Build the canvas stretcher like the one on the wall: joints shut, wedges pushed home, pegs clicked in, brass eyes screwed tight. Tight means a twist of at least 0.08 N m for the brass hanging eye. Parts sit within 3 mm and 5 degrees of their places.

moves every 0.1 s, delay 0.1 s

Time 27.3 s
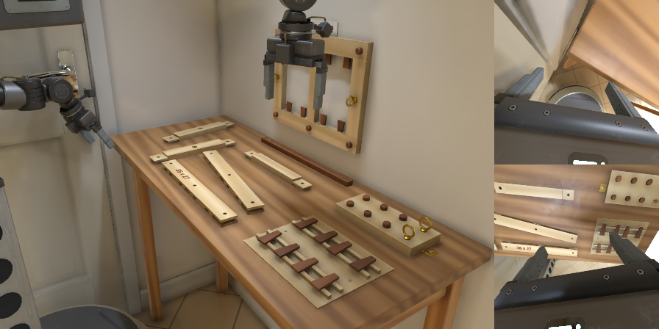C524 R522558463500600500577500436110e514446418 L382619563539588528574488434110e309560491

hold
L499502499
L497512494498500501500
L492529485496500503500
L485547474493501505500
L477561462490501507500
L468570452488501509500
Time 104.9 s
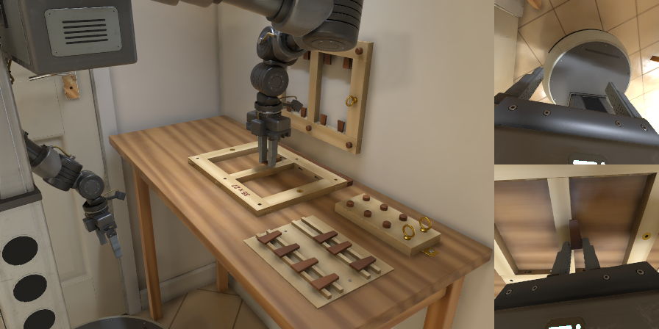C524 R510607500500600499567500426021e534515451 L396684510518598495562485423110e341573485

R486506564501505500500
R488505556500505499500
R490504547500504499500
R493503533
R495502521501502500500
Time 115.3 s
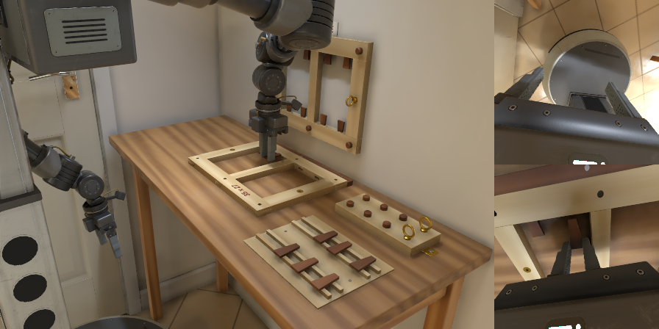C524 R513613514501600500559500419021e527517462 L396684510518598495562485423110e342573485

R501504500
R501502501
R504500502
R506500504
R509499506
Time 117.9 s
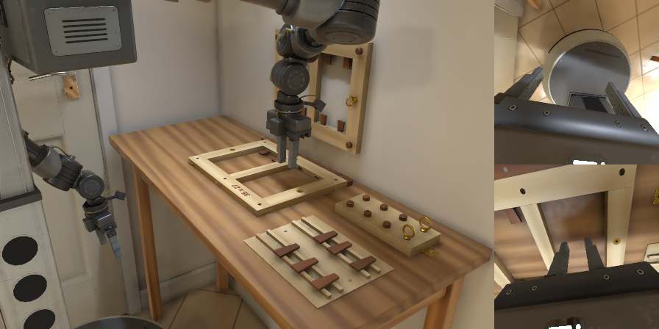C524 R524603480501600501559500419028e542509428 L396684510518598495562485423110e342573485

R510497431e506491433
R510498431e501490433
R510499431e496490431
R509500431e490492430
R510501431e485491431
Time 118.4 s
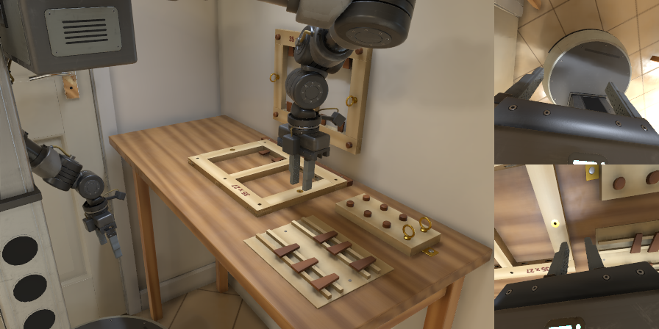C524 R529602447500600500560500420028e541505395 L396684510518598495562485423110e341573485

R510501434e481490434
R509501441e480489443
R507501451e481490454
R505501465500499500500
R503500478
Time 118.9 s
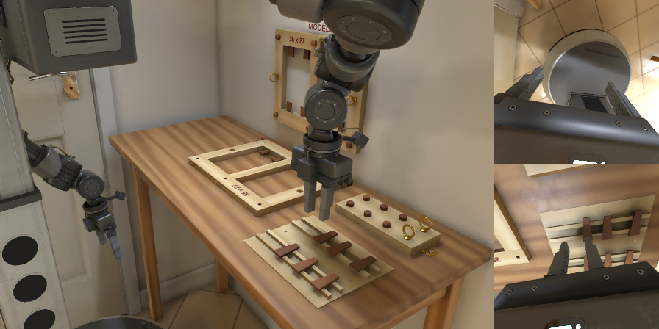C524 R532603421500600500560500420028e532500369 L396684510518598495562485423110e342573485

R502500489
hold
hold
hold
R500508500
R500516500
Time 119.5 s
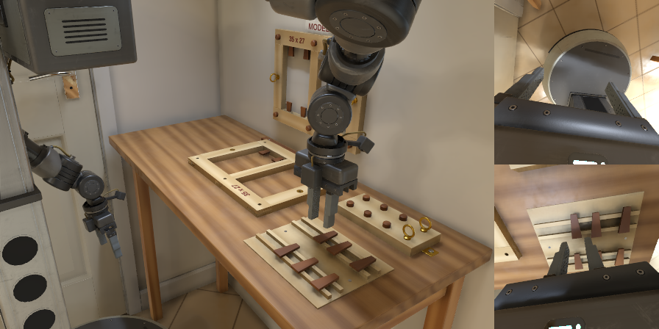C524 R533603418500600500561500421028e531500367 L396684510518598495562485423110e342573485

R499521500
R499520500
R499518500
R500514500
hold
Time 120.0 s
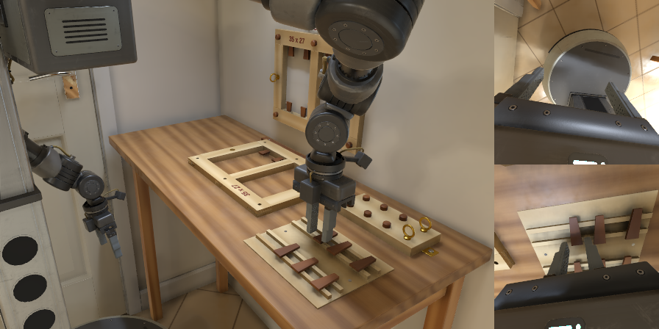C524 R533612418500600500561500421028e532505370 L396684510518598495562485423110e342573485

R500503500
hold
R500500500500500500491
hold
hold
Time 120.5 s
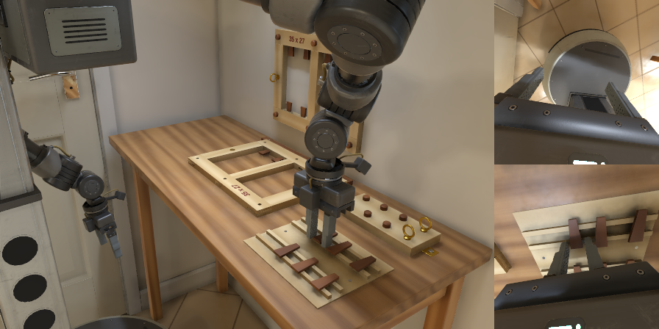C524 R533613418500600500561500421028e532505370 L396684510518598495562485423110e342573485

hold
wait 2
R499490501
R499480505
R497478523
R495485543e518499536
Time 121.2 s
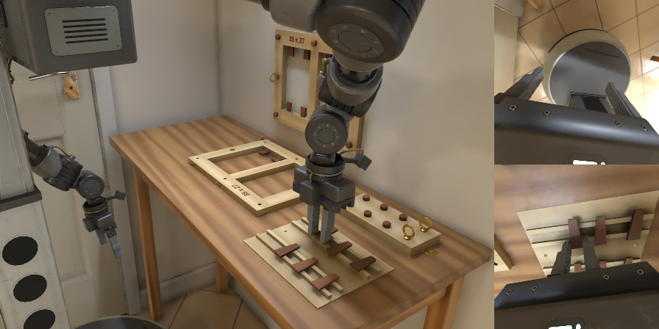C524 R533609419500600500561500421021e532503370 L396684510518598495562485423110e342573485

R493492562e524505555
R493495569
R492498572
R491500571500501500500
R491502571
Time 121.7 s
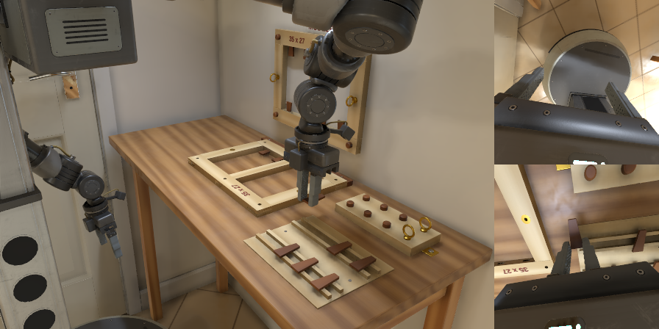C524 R530606449500600500561500421021e542507400 L396684510518598495562485423110e342573485

R491504571
R491506572e497509572
R491507569e492508569
R493506562e489506561
R494505551e488506549
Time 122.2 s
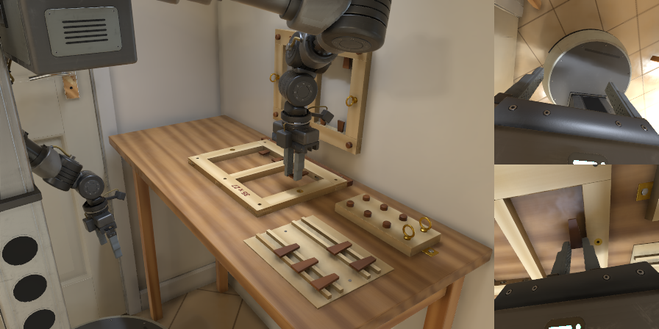C524 R526608483500600500560500420021e540512433 L396684510518598495562485423110e342573485

R496504536
R497503523
R499501511
R499501505500501500500
R500500501
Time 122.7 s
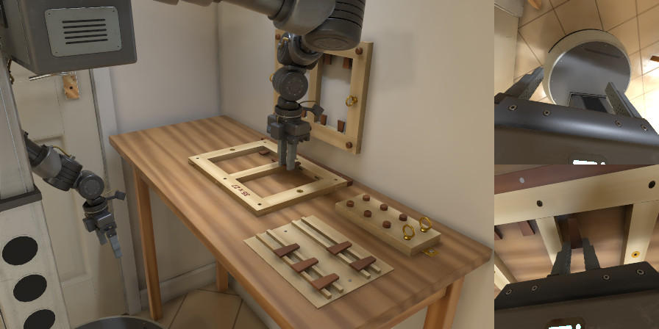C524 R524610496500600500560500420021e537513444 L396684510518598495562485423110e342573485

hold
hold
R500507499500500500496
R500514499500500500509
R500515499
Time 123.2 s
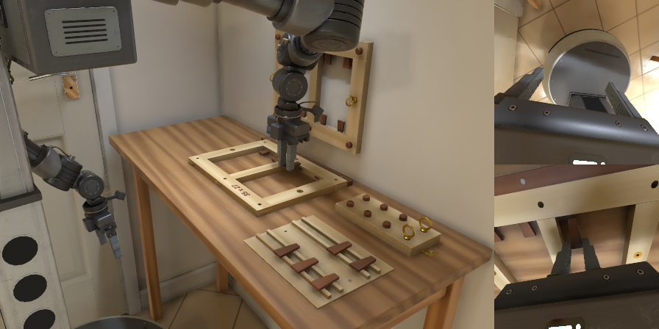C524 R524612496500600500559500419021e536515444 L396684510518598495562485423110e342573485

R501509500
R501504501
R501501501
R503500502
R506500504
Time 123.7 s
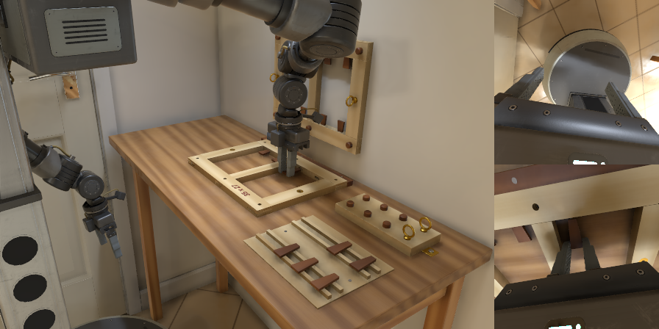C524 R525615497500600500559500419021e536516444 L396684510518598495562485423110e341573485

R509500506
R511499508
R511499507
R510500506
R506500503
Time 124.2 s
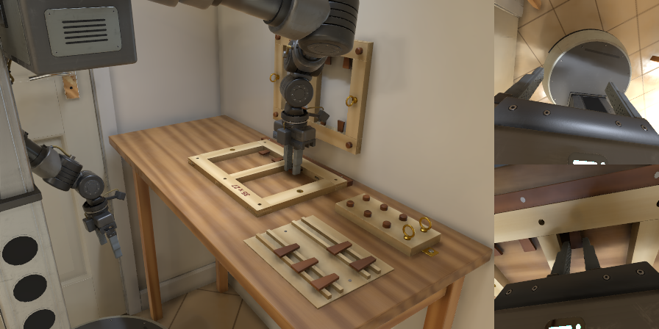C524 R529615500500600500559500419021e535516447 L396684510518598495562485423110e342573485

hold
hold
R501500501501500500510
R501500501501500500507
R500500500
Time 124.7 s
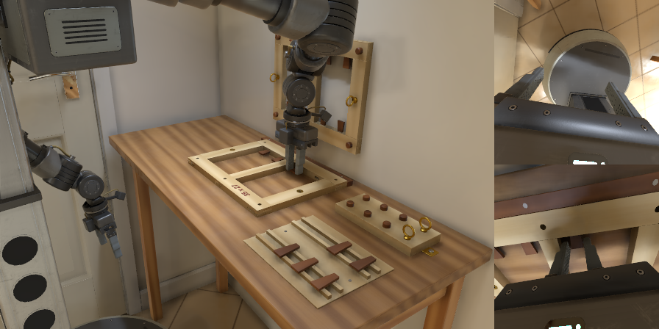C524 R530615500500600501559501419031e535516447 L396684510518598495562485423110e341573485

hold
R499494499
R500485499
R502478489
R503477471e514483473
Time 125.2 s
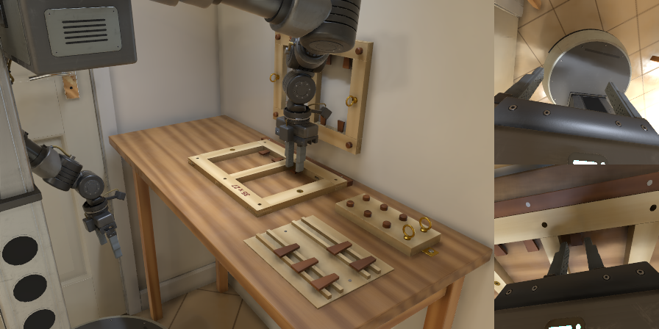C524 R530610499500600501559501419028e536513445 L396684510518598495562485423110e342573485

R504481451499500500500e517483455
R506487437e516486442
R506491430
R506494427500499500500
R506495428
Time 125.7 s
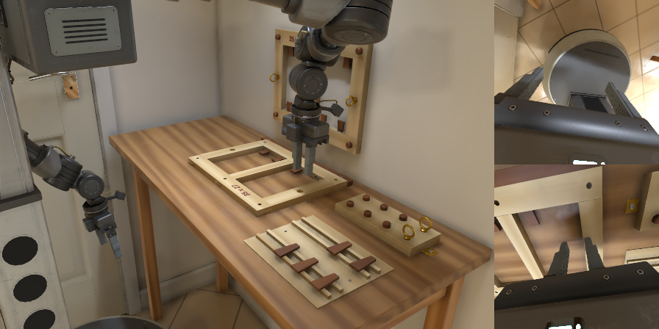C524 R533603470500600500560500420028e543507417 L396684510518598495562485423110e342573485

R506496429
R506497429
R506498429e488486433
R507500429
R507501430
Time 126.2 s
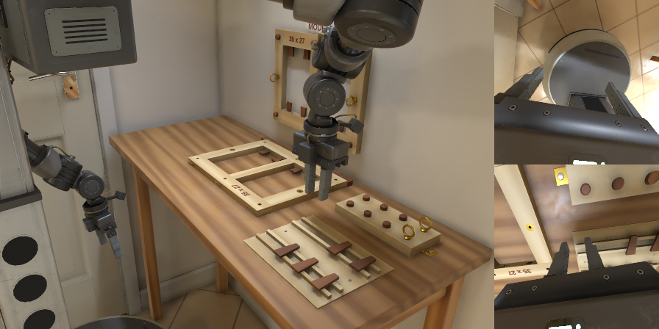C524 R536602436500600501560500420028e538502383 L396684510518598495562485423110e342573485

R505502434
R505501442500499500500
R504501455
R503500470
R502500483
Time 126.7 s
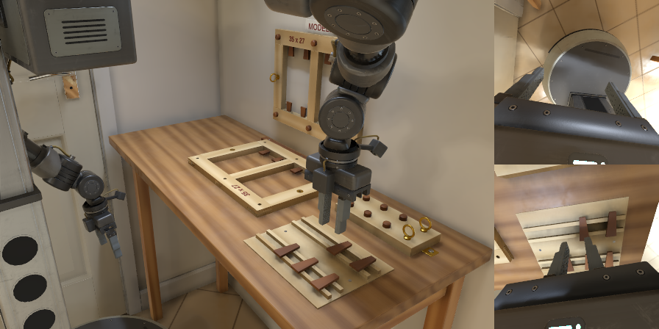C524 R538603411500600501561500421028e528498361 L396684510518598495562485423110e342573485

hold
hold
hold
R500508500
R500516500
R499521500
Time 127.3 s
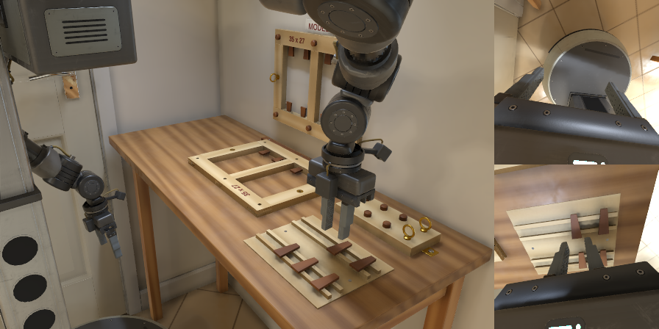C524 R538605409500600500561500421028e527499361 L396684510518598495562485423110e342573485

R500520501
R500517500499500500500
R500514500
R500508500500500500500
hold
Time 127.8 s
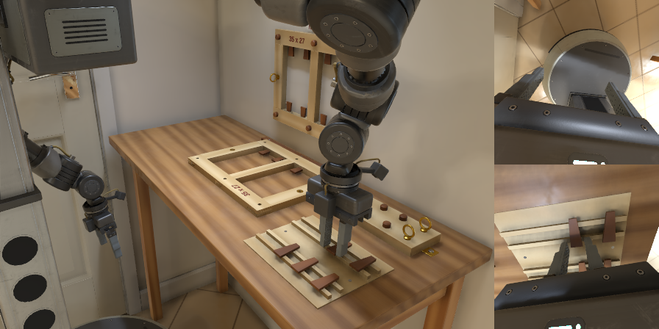C524 R538613409500600500561500421028e529503364 L396684510518598495562485423110e342573485

hold
hold
R500500501500500500491
hold
hold
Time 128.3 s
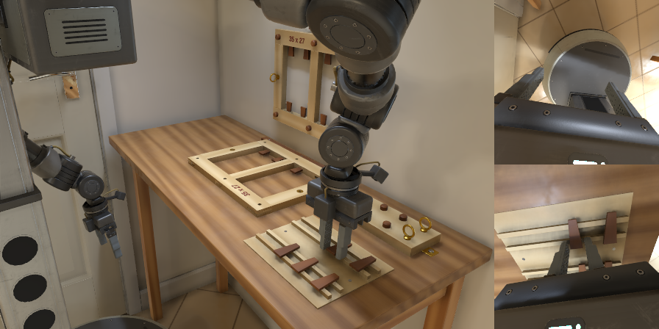C524 R538613409500600500561500421021e529503364 L396684510518598495562485423110e342573485

hold
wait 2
R499490500
R499481504
R499478520
R497484539e516500527
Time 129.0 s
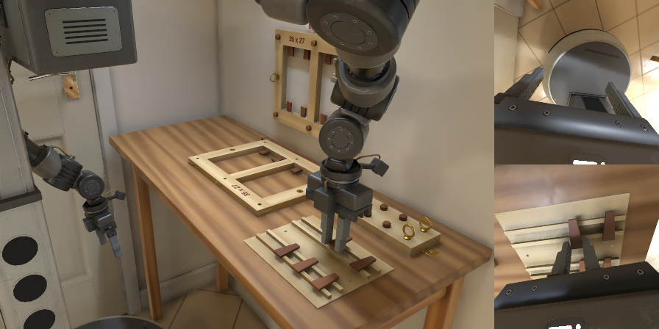C524 R538608411500600500561500420021e529501364 L396684510518598495562485423110e342573485

R496491557e524505544
R496495565e526507556
R495499569
R495500569500501500500
R494502569
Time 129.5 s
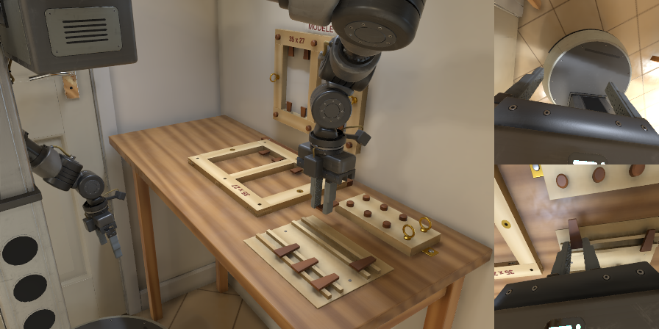C524 R536606441500600500560500420021e540505389 L396684510518598495562485423110e342573485

R494504568
R495506567
R495507564
R495506557e498507557
R496506548
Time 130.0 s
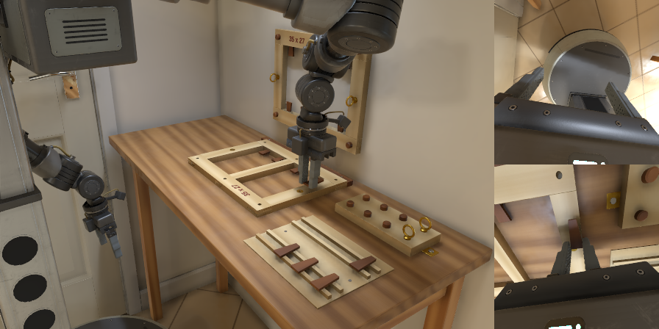C524 R533608472500600500560500420021e542510420 L396684510518598495562485423110e342573485

R498504534
R498503522
R499501511
hold
R500500500500501500500
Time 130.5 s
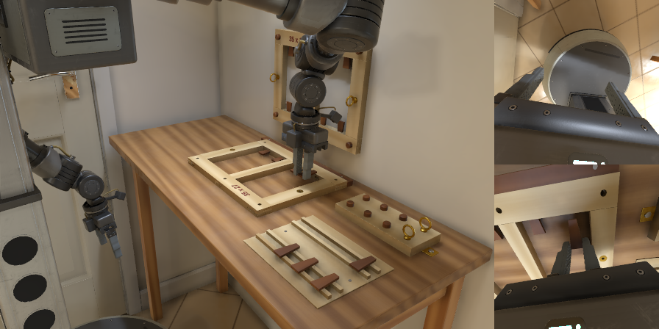C524 R533610482500600500560500420021e541512430 L396684510518598495562485423110e342573485

hold
hold
hold
R500507499500500500496
R500513499500500500509
R500514500
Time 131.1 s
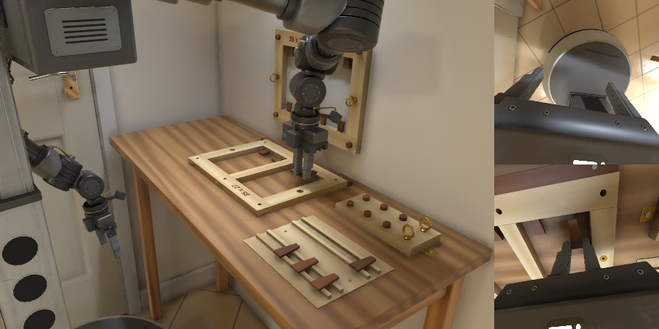C524 R533611482500600500559500420021e540513430 L396684510518598495562485423110e342573485

R501509501
R501504501
R501502501
R503500502
R506500504
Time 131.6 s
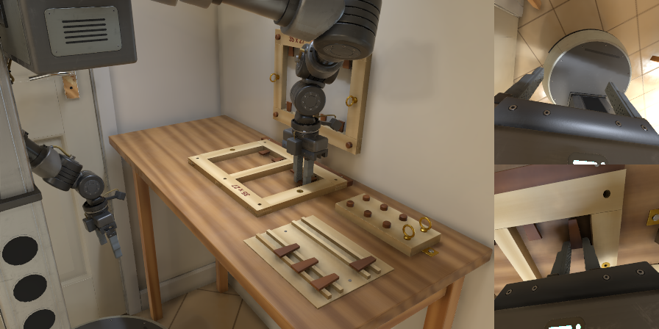C524 R533615482500600500559500420021e540515431 L396684510518598495562485423110e342573485

R509499506
R511500508
R511500507
R510500506
hold
